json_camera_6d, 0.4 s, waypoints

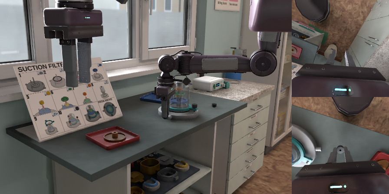R 81 68 1238, -1 97 25, -35 23 -91, 22. L -123 -34 541, -1 97 25, -37 23 -90, 30. Base. Camera 438, 1 -97 -25
{"right": {"position": [0.081, 0.068, 1.238], "rotation": [0.935, 0.097, -0.342, -0.355, 0.229, -0.906], "gripper": 0.022}, "left": {"position": [-0.123, -0.034, 0.541], "rotation": [0.930, 0.099, -0.354, -0.367, 0.230, -0.901], "gripper": 0.030}, "base": [0.000, 0.000, 0.000]}

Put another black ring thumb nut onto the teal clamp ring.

{"right": {"position": [0.076, 0.037, 1.281], "rotation": [0.866, -0.118, 0.486, 0.500, 0.218, -0.838], "gripper": 0.012}, "left": {"position": [-0.123, -0.034, 0.542], "rotation": [0.930, 0.098, -0.354, -0.367, 0.229, -0.902], "gripper": 0.030}, "base": [0.000, 0.000, 0.000]}
